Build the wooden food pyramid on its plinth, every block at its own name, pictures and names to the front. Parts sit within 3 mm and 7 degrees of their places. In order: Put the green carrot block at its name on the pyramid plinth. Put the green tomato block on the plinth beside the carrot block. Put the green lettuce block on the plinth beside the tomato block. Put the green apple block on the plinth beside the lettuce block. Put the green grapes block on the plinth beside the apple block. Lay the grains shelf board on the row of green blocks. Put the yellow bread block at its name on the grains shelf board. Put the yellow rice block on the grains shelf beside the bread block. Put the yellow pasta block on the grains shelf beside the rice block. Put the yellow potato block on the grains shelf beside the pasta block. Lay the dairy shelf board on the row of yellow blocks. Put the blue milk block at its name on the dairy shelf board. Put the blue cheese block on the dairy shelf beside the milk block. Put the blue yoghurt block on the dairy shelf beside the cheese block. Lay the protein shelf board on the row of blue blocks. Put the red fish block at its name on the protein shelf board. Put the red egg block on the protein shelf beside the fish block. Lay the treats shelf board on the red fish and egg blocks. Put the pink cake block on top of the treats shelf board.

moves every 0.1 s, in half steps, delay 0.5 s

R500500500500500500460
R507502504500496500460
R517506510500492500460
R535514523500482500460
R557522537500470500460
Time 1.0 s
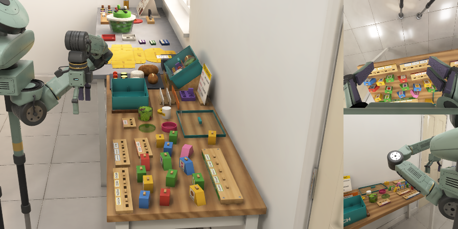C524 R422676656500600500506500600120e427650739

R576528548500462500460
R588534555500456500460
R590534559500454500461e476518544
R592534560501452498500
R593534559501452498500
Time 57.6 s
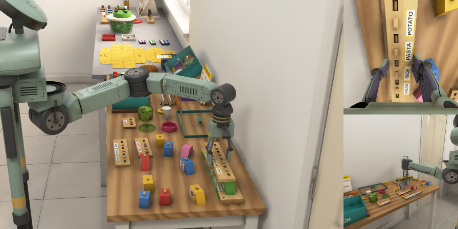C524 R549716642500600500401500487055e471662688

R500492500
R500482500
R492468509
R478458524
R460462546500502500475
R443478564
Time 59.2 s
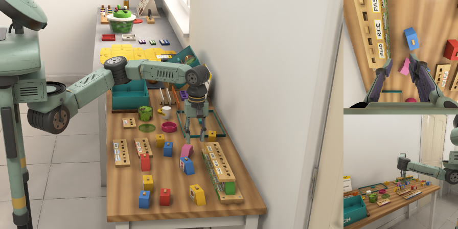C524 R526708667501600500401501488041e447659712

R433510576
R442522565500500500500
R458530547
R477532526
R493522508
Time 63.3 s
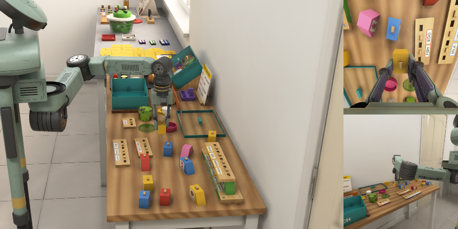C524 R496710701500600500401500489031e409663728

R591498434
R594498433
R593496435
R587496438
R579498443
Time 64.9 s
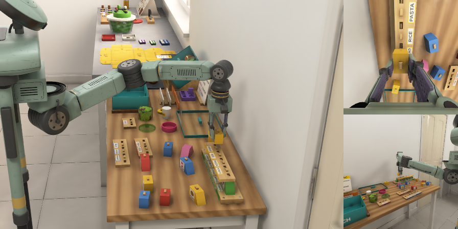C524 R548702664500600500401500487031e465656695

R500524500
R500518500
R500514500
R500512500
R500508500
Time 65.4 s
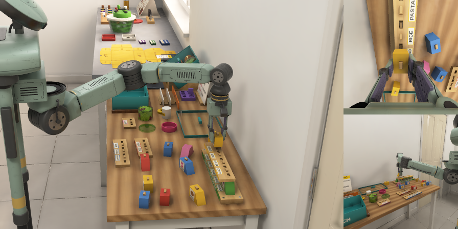C524 R548706664500600500401500487031e465658695

hold
hold
R500504500500500500512
hold
hold
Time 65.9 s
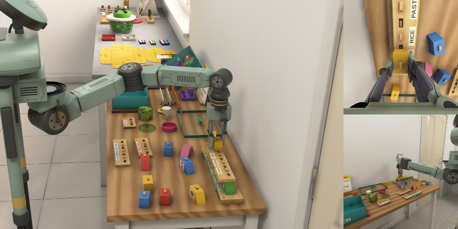C524 R548710664500600500401500487031e465660696

hold
hold
hold
R500492500
R500480500
R497462498
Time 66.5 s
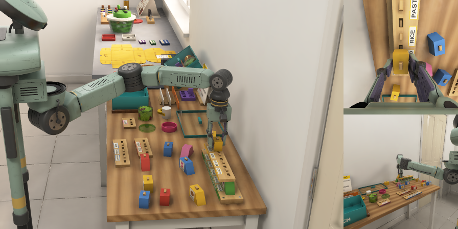C524 R548711664500600500401500487042e465660696

R491444495
R473446479
R446462458
R422486444
R413500438e471500532
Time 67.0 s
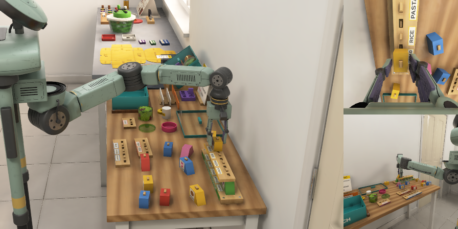C524 R548708664500600500401500487043e465659696

R411510435e475502527
R413516436
R411518435
R409518434
R411520435
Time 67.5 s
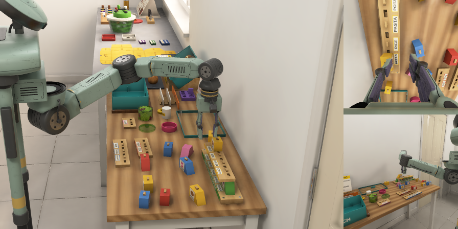C524 R536698655501600500401501487043e460653699

R411520435
R411520435
R411520435
R420526440
R428538445
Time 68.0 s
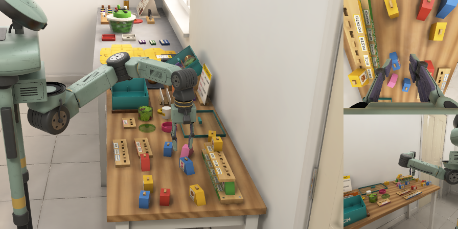C524 R513702638501600501401501487043e454653705

R447542461
R471536478499502502500
R491524492
hold
hold
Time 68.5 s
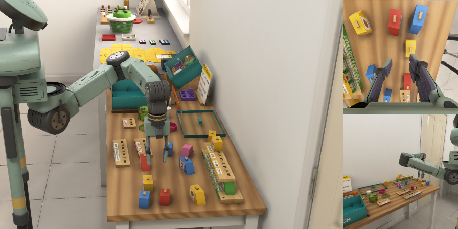C524 R491708621501600501401501487043e454651704

hold
R500512500499498502500
R499524497
R499538497
R501544498
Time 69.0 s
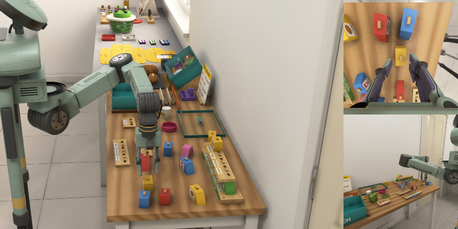C524 R485715617500600500401500488043e456653702

R500544500
R500536500
R500524500
R500514500
hold
hold
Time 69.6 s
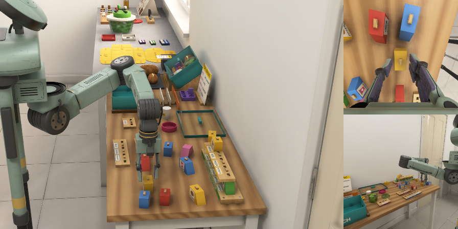C524 R485722616499600500401499487043e458656702

R500500500500500500460
R500500500500500500460
R500500500500500500460
R500500500500500500464
hold
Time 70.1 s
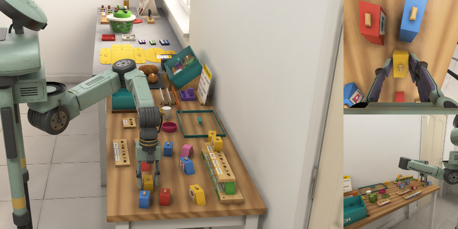C524 R485728616499600500401499487043e459659702

hold
hold
hold
hold
hold
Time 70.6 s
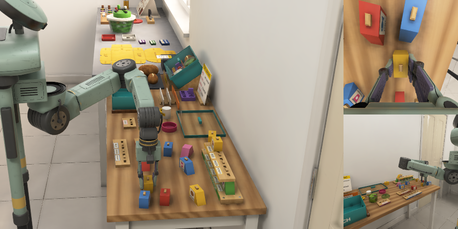C524 R485728616500600500401500487031e459659702

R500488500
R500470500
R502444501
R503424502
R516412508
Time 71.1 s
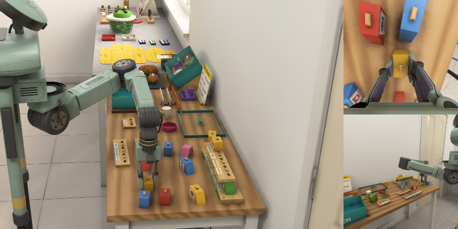C524 R485728616500600500401500487031e459659702

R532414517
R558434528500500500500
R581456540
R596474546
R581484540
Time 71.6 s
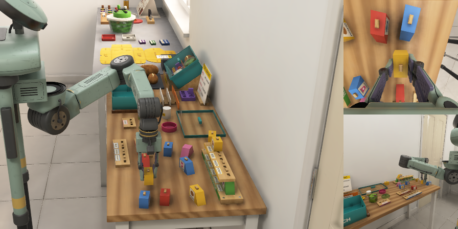C524 R485717617500600500401500487032e457654702

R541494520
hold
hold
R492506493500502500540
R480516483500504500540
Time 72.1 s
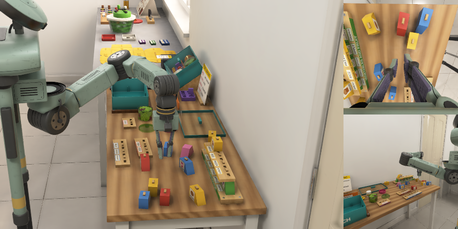C524 R502702625499600499401499487011e456650702

R461532467501506498540
R448544455501508498540
R440548448500510500535
R442546449499510502500
R456536461499508502500
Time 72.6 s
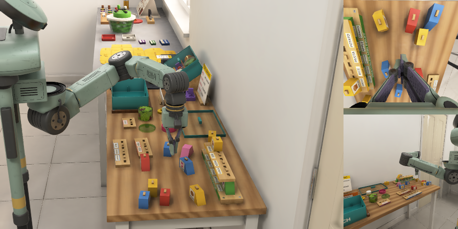C524 R506701627500600500401499488000e456650701

R472522476
R488510488500502500500
hold
R500500500
hold
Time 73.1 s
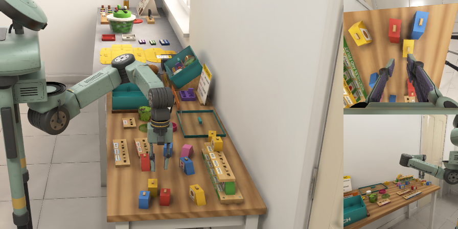C524 R493712615500600500400500495035e460653699

R500502500
R498512499
R498522499
R498536499
R500544500
R500544500
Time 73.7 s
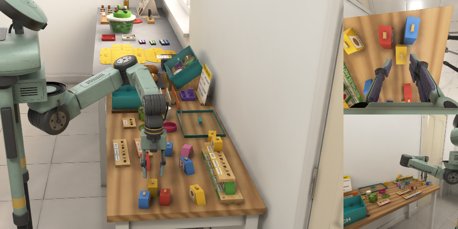C524 R490715612500600500400500497044e461653698

R500536500
R498524499
R500514500
R500506500
hold
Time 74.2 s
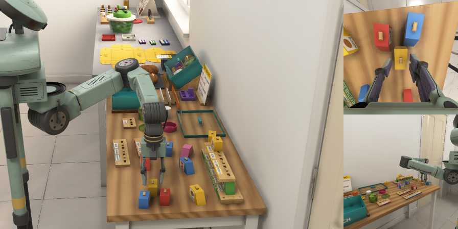C524 R490723612500600500400500497044e462656698

hold
R500500500500498500460
R500500500500498500460
R500500500500500500460
R500500500500500500462
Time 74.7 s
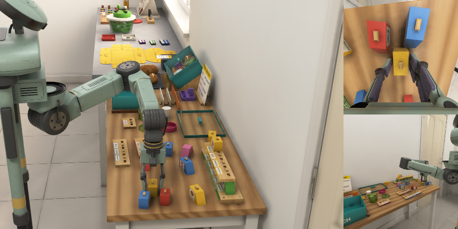C524 R489728612500600500400500497044e463659698

hold
hold
hold
hold
hold
hold
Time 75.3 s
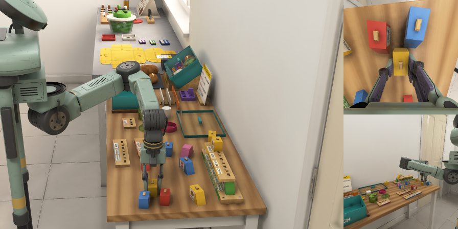C524 R489728612500600500400500497031e463659698

R500488500
R500472500
R500444500
R503424502
R514412508
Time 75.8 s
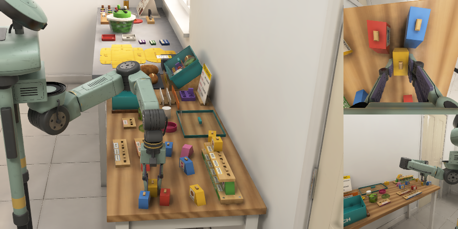C524 R489728612500600500400500496031e463659698

R528414519
R554434535500498500500
R576454548500496500500
R588472555500496500500
R591482555500496500500
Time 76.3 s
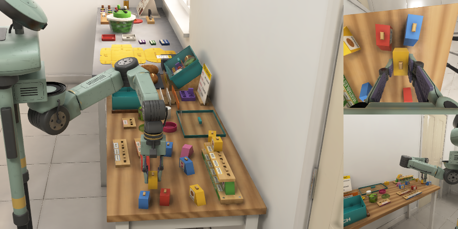C524 R490718612500600500400500496031e461654698

R594484557501496498500
R591484558501496498500
R591484558501496498500
R590484556501496498500
R594484557501496498500
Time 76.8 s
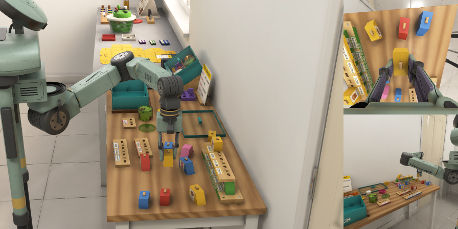C524 R504702622499600499400499495031e459650699

R591486555502496497500
R586492552502496497500
R575498545
R555506533501498498500
R531512519501498498500
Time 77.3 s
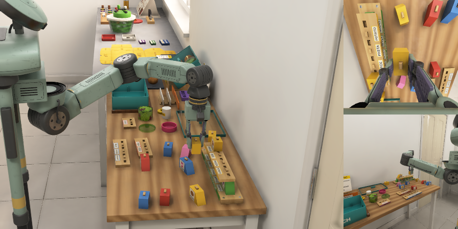C524 R528697637499600499400499491031e462651696

R512510507
R503504502
hold
hold
R501508498
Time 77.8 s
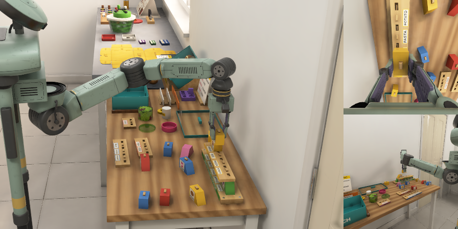C524 R548695650499600499401499488031e469653688

R501518498
R500532500
R500538500
R500538500
R500536500
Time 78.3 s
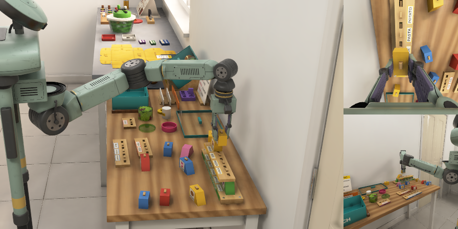C524 R550697651500600500401500487031e469653687

R500528500
R500520500
R498514499
R498512499
R500508500
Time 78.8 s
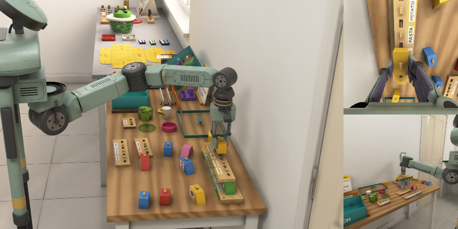C524 R550705651500600500401500487031e469657689

hold
hold
R500504500500500500512
hold
hold
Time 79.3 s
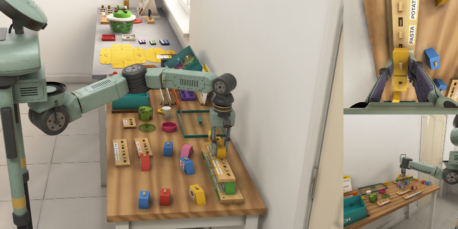C524 R550710650500600500401500487031e469660690

hold
hold
hold
R502492501
R500480500
R501462503500494500500
